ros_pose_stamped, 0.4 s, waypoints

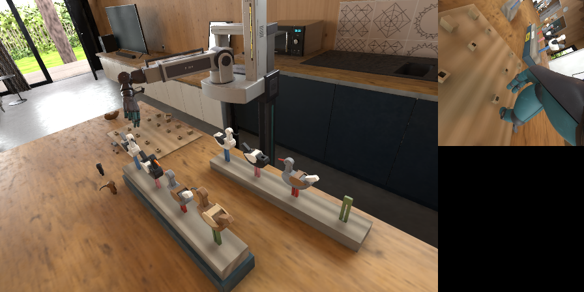R 604 -141 1004, 25 -8 -97, 29 96 0, 43, tips 15 19 122, 24 76 123, 7 76 123, -9 31 78, -18 32 70. Base. Camera 1102 990 1541, -58 -61 -54, -66 74 -11
pose: {position: {x: 0.6035, y: -0.1414, z: 1.0040}, orientation: {x: 0.145, y: 0.981, z: -0.020, w: 0.128}}
gripper: {position: 0.0428}
thumb: {thumb_x: 0.0151, thumb_y: 0.0187, thumb_z: 0.1220}
index: {index_x: 0.0236, index_y: 0.0765, index_z: 0.1231}
middle: {middle_x: 0.0066, middle_y: 0.0764, middle_z: 0.1230}
ring: {ring_x: -0.0091, ring_y: 0.0313, ring_z: 0.0782}
little: {little_x: -0.0181, little_y: 0.0323, little_z: 0.0698}
base: {forward: 0.0000, left: 0.0000, turn_left: 0.000}

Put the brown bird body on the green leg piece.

pose: {position: {x: 0.6032, y: -0.1422, z: 1.0041}, orientation: {x: 0.145, y: 0.981, z: -0.020, w: 0.129}}
gripper: {position: 0.0427}
index: {index_x: 0.0236, index_y: 0.0763, index_z: 0.1231}
ring: {ring_x: -0.0092, ring_y: 0.0310, ring_z: 0.0774}
little: {little_x: -0.0183, little_y: 0.0321, little_z: 0.0707}
base: {forward: -0.0114, left: -0.1137, turn_left: 0.001}
